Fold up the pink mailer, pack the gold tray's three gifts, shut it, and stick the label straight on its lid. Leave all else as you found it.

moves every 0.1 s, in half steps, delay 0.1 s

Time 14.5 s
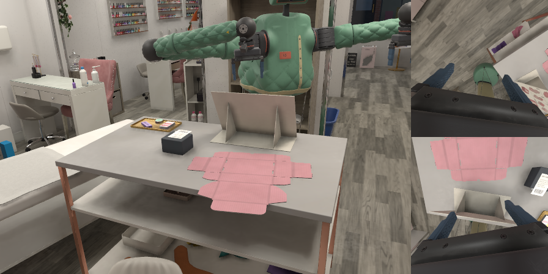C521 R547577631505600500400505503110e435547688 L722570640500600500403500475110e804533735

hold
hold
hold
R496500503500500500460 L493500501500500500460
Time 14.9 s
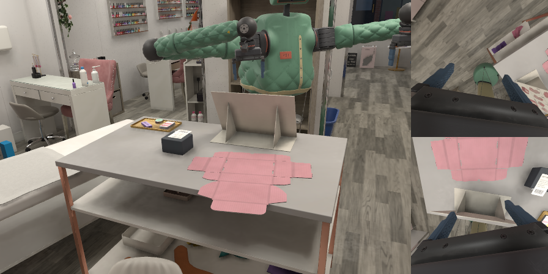C521 R548577631504600500400504503110e435547688 L722571640500600500403500475110e804533735

R481516498500502500460 L462520486500504500460
R463534489500506500460 L430542469499508502460
R451546486499508497460 L409554459499512502460
R451546486499506497470 L407552458499512502470e462508407
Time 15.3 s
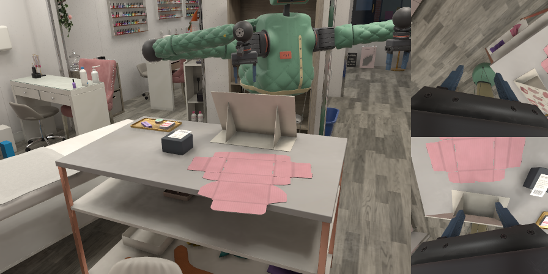C521 R541583629505600500400505506067e433549695 L710578634499600500402499479053e800535723

R451544488498506499500 L406554460499512502500e457510404
R453542487500508500500 L408552461499510502500e452512404
R454542489500508500500 L409554463499510502500
R455544487498506499500 L410552462498512504500
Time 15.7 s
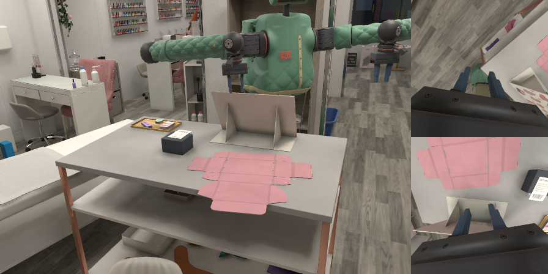C521 R531593625506600500401506511040e429551704 L690589626499600500401499487040e790537704

R451544488498506499500 L409554459498512504500
R453544487498506499500 L410552462499510502500e436526410
R455544487500508500500 L410554462499510502500e433522413
R457546488500508500500 L410552462498510504500
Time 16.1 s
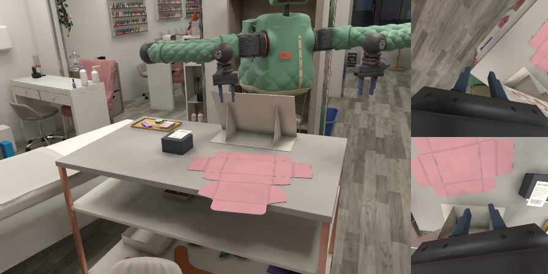C521 R521604622507600499402507516040e427553712 L671601617497600501400497495040e778541686

R459548489498506499500 L412552461498512504500
R461550493498504499500 L410554462499512502500
R467552495498504499500 L410552462499510502500e420532426
R472556498500506500500e499508502 L410552462498510504500e417530427
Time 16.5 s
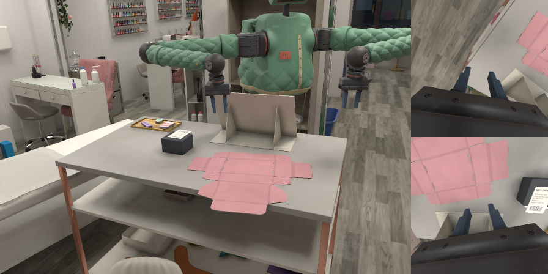C521 R512615620507600498402507520040e426554717 L651613608496600501400496503040e763548671

R479560499 L412550461498510504500
R485558499498502499500 L409548459498512504500
R490568506498502499500 L411558464499512502500
R493562506 L408556465499510502500e405540444
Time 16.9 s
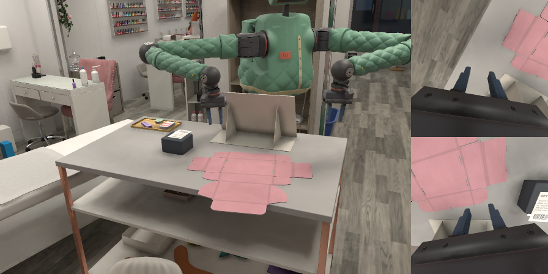C521 R508629620508600498403508522040e426554718 L632625600494600501401494512040e746555659

R498562508 L408556474499510502500e408540452
R502564510500500500500e505506476 L410560484499510502500e410542457
R503566512 L411564500499508502500
R503566512 L412568513497506501500
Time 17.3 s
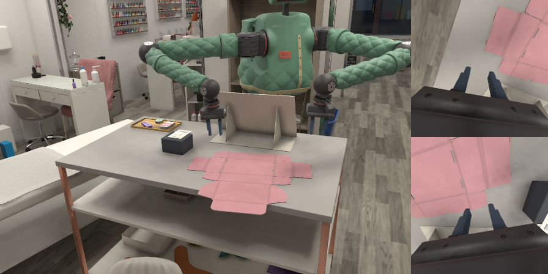C521 R508644621508600498403508522040e426554716 L613638596493600502402493518040e729563651

R504560511 L414562523497504501500
R504562511 L413568534499504502500e422548478
R503546508 L417568536499504502500
R504528506 L424562535499504502500
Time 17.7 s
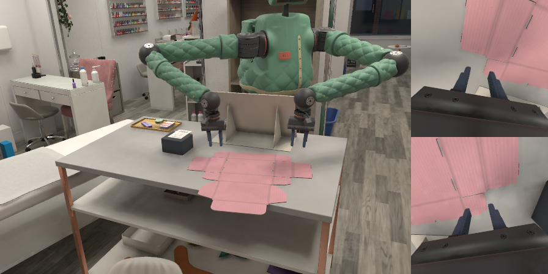C521 R508656622508600498403508522040e427554713 L595652601493600502403493521040e714572646

R502512505 L451538523
L483512512
hold
hold
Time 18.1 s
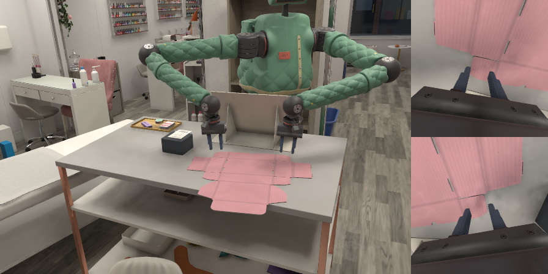C521 R508658623508600498403508522040e427555712 L588658604492600502403492522040e709576646

hold
hold
hold
hold
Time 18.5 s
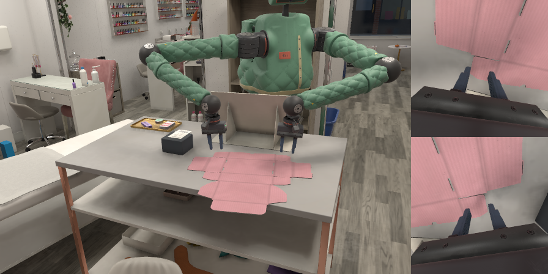C521 R508658623508600498403508522040e427555712 L588658604492600502403492522040e709576646

hold
R502496501 L503494504
hold
hold
hold
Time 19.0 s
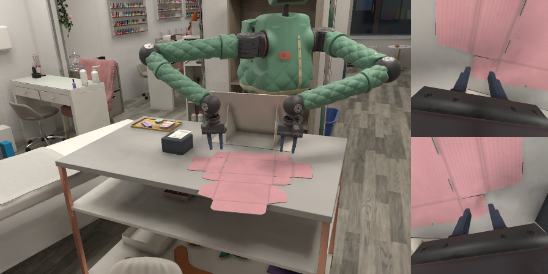C521 R508658622508600498403508522040e427555712 L588657604492600502403492522040e709576646

R505524504 L504526502500502500500
R506550505 L506552501
R505548503 L506552501e481534502
R504524502 L502524501e485514499
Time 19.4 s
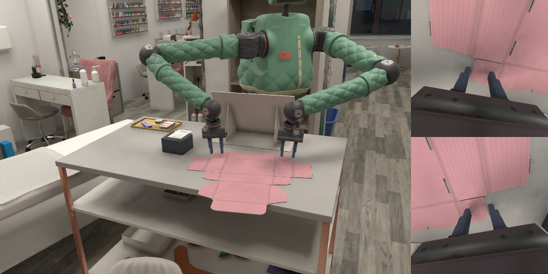C521 R509666623508600498403508522040e428556708 L589666604492600502403492523040e709580646

L501506503
R502504505
hold
hold
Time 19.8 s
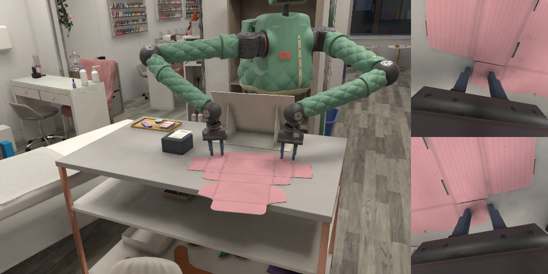C521 R509666622507600498403507522040e428556708 L589666604493600502403493523040e708580646

R507500503 L496500505
R512496503 L491496505
R513496502 L489496504
R510496498
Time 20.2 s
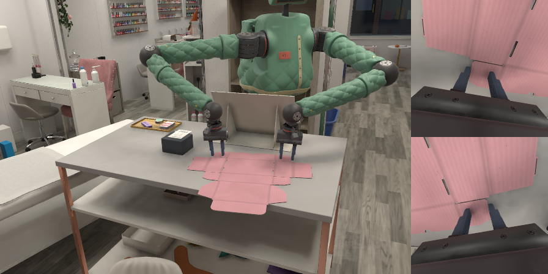C521 R510666622507600498403507522041e428556707 L588666604493600502403493523041e707580646

R514496480499496497500 L505494498499494502500
R520496458499488497500 L515494492499488502500
R522496444500484500500 L519496487499486502500
R523496442500484500500 L520498485501486503500
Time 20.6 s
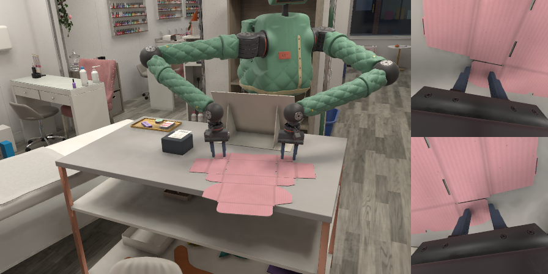C521 R512666615507600499402507516041e431557700 L591666602493600501402493517041e709580647

R522496440499486497500 L518496484501486503500
R522496444499486497500 L518494486499484502500
R522496444499484497500e528508436 L515494487499484502500
R522496444497484496500e529504439 L515494487499486502500
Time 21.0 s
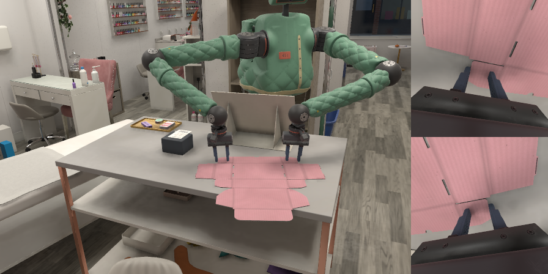C521 R515666604507600501400507507041e435559690 L595666599493600500400493506041e712580647

R524496440497484496500 L516496485499486502500
R524496445498486499500 L516496485499486502500
R527496444498484499500 L514496485501486503500
R526496446499484497500 L514494485501486503500
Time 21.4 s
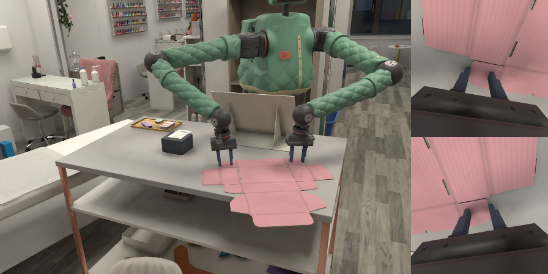C521 R519666592507600501400507496041e440560680 L598666595493600500400493496041e714581648

R525496443499486497500 L512494484499486502500e492504498
R526496446499486497500 L512494484499486502500e493498497
R526496446499486497500e539506441 L512494484499486502500e492506498
R523496451499486497500 L511496485499488502500e491512500
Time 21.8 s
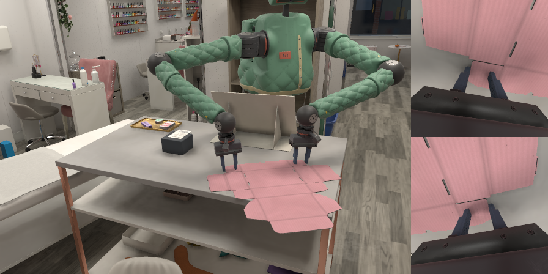C521 R522666580507600502401507487041e445561670 L601666591493600499401493486041e715580648

R513498464 L512498493e496508500
R498500486 L516500499
R493500497498498499500 L512498503
L507498503500498500500
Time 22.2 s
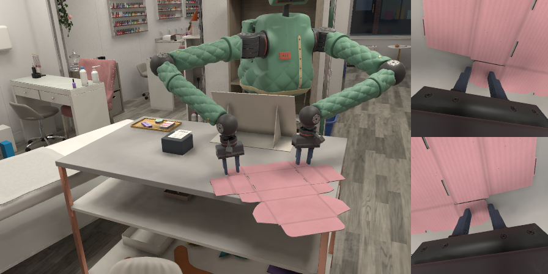C521 R523666575508600502402508483040e448561667 L604666590492600499402492483040e717580649

hold
hold
R511498505498500499500 L493498501500502500500
R517498510 L487498500
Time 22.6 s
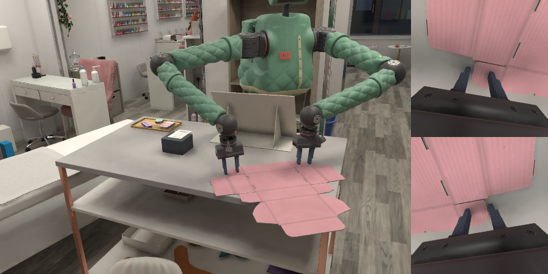C521 R523666575507600502402507483041e448561667 L604666590493600499402493483041e716580649

R517498510 L487496500499504502500
R511496510499494497500 L495494502497508501500
R511492510491484496500 L496492505489516499500
R508488511480478495500 L495488506479522499500
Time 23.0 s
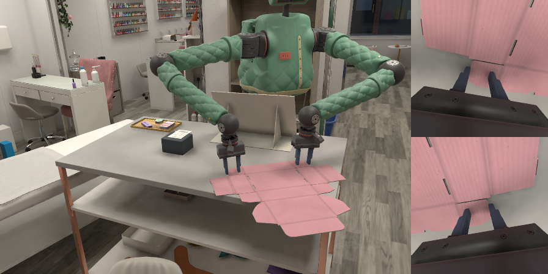C521 R524666576507600499403507478042e447561669 L603666590494600497401494488042e715579648

R507488508469480492500 L492486507468520498500
R510486507466490488500 L491486505463512498500
R514480504472504480500 L490482502467496509500
R516476503482514474500 L488476497473486520500e522510510
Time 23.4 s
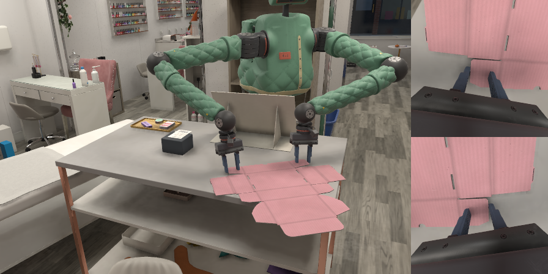C521 R524664577513597478405507471042e441561678 L602664590495597475400494496042e719576649

R516482503492510479500 L490482498484488519500
R514490502
hold
R510498502
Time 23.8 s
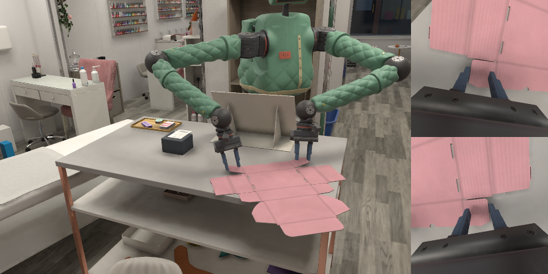C521 R525662577520595474404513476042e439560681 L602662590490594468401487491042e722576650

hold
hold
R516484503506504483500 L487484500500496518500
R521472503514510471500 L481470498502492532500
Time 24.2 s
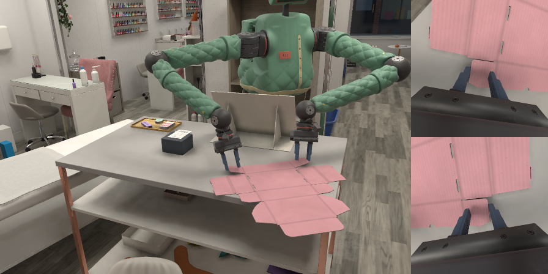C521 R525661576522594475404517477042e439560681 L602661589488594468402484489042e723577650

R529464505520508467500 L478464496508494539500
R533466505524502469500 L473468496512500539500
R533470505527494475500 L471472495518504533500
R531470506529490485500 L473472496522508524500e489518499
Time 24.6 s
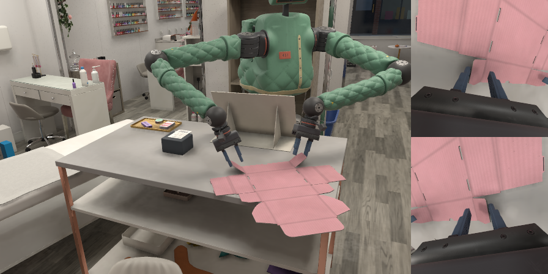C521 R530655577540591489409538485040e439560680 L597655588466591476409462484040e729583654

R534470512529488496500e533502445 L468472498524512516500
R539470512524488500500e532496447 L463472498522512510500
R547478513 L456478499514508504500
R551492513 L451490497
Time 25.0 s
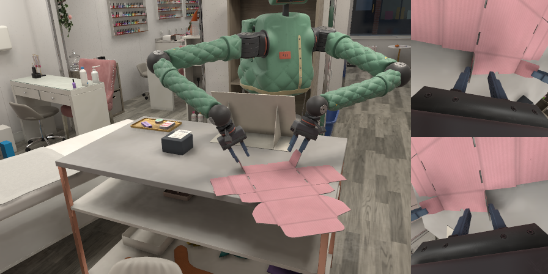C521 R538650578542591506411542485040e444559673 L589650587458591493411458485040e723584652

R553500514502500501500 L447500495
R554510512 L448512493
R550524511 L454524494e440520487
R544534510 L461534495e444526491
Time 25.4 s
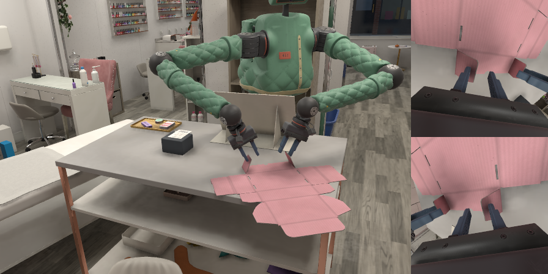C521 R548653580542591507411542485040e447561667 L579653586459591493410458485040e712586649

R530536507 L473538496e455530496
R519536507 L483536499e465528499
R511532505 L491530500
R507526503 L496524503
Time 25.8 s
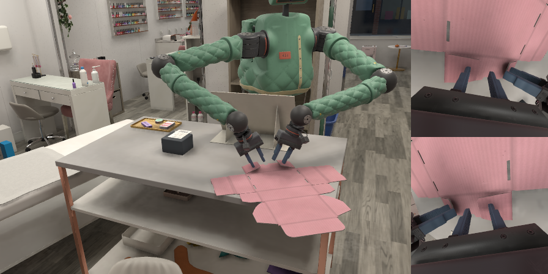C521 R553661581542591507411542485040e450563664 L574661585459591493410458485040e707589648

R503514504 L500516504
R501504503 L503504504
R494470499 L508470502
R486432493e493482506 L518432500e512470494
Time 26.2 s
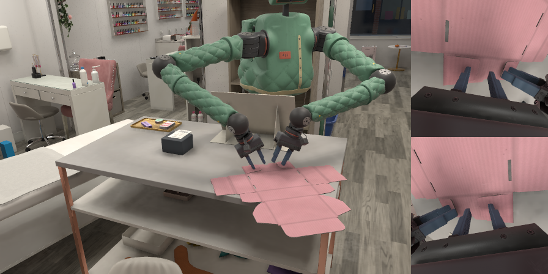C521 R553660581541591507410542485040e450563664 L574660585459591492410458485040e707590649

R474408481498500504500e494472504 L536408490502500496500e518448491
R465410466498498510500 L551410482502500492500
R452438446498500514500 L568440468502500486500
R442464430498500519500 L582466457505500480500
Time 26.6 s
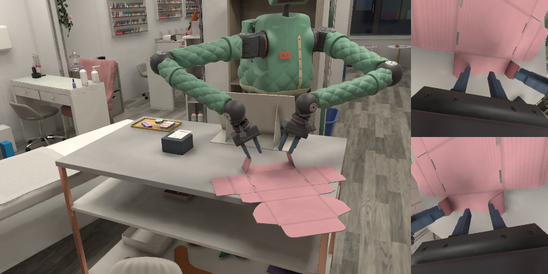C521 R545644573536593506408537484040e449558665 L584644580464593493408463485040e713578647

R432490428496500522500 L589490456506500478500
R428508433496500522500e528496465 L595508463504500478500e502476496
R422518441494500522500e527500466 L600518472503500479500e509482500
R417522445494500522500e526504468 L601522479503500479500
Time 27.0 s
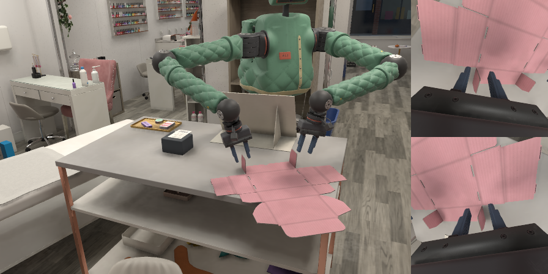C521 R530645559522598504404522484040e452556661 L603645571479598497404478484040e717572647

R416530449496500522500e530512465 L600530481503500479500
R419532451496500518500e530512465 L594532483502500481500
R421542462496500514500e524516472 L592542493502500487500
R425548476 L581548503501500494500
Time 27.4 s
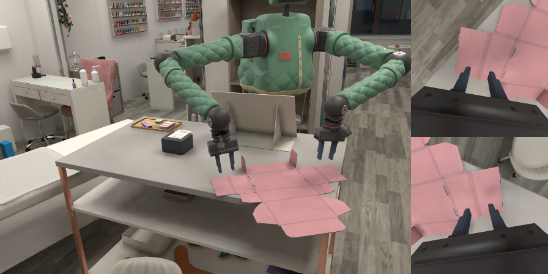C521 R512653549510600502402510483040e455558658 L623653568491600498402491484040e723571649

R453532491498500504500 L549532508
L520510505499500497500
hold
hold
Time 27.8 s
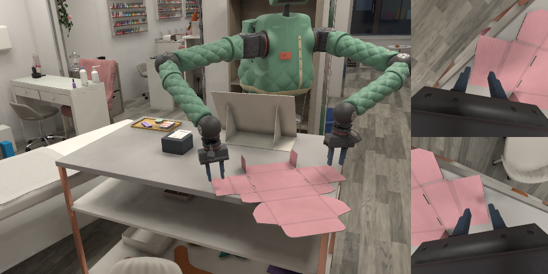C521 R506658547508600501402508483040e455559658 L630658568493600498402492484040e727573651

hold
hold
L501496503
hold
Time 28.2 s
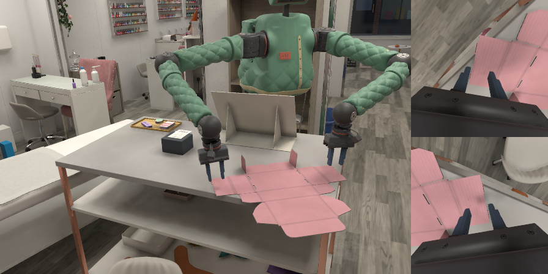C521 R506658547508600501402508483040e455559658 L630657568493600498402492484040e727573651

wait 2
R504522502500502500500 L502526496
R506548501 L504550491500502500500
R504546500 L505548494
R502524501 L502524496
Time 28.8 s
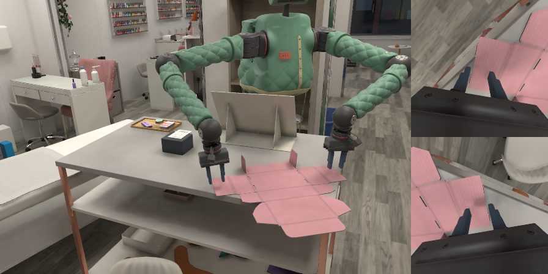C521 R507664547508600501402508484040e457562656 L630664567493600499402493484040e725578651

L501504503499500502500
hold
R500498504 L500500504
R503498504 L498500504
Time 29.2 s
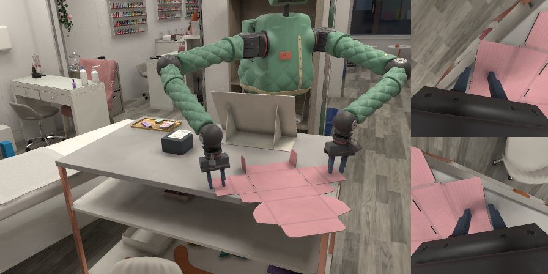C521 R507666547508600501402508484040e457562656 L630666566492600499402492485040e725578651

R511498505 L490498502e473508492
R517496506 L482498500e466506488
R517496506500498500500 L484498501500502500500
R509494504498494499500 L493496501497506501500
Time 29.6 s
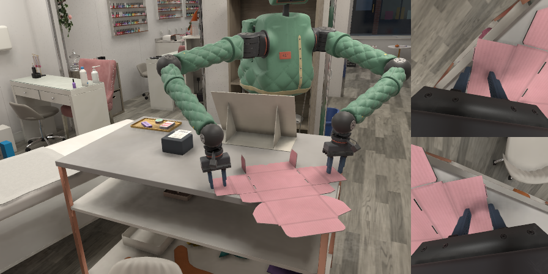C521 R508666547508600501402508484041e457562655 L628666566493600499401493484041e723577650

R509490504490484498500 L494492504488516501500
R508486506479478497500 L495488506479522499500
R509482509469480494500 L495484506469520496500
R512480508464488492500 L491478505463512498500
